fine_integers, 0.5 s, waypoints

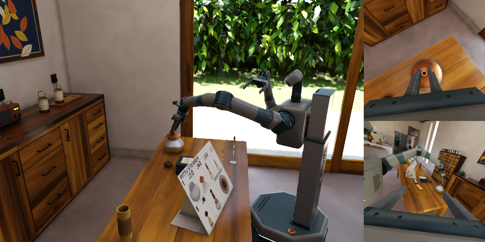R 432 -167 376, 5 96 -26, 99 -2 12, 128. L 752 460 150, 44 2 -90, 5 -100 0, 23. Base. Camera -395 1929 890, 55 -76 -34, -81 -59 -1
43237,-16720,37579,-13804,-14741,-11837,12800,75152,45993,14999,-30492,-747,-7089,2292,0,0,0

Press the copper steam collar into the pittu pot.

43286,-16703,37551,-13801,-14746,-11841,12800,75152,45993,14799,-30520,-737,-7033,7928,-8,33,1
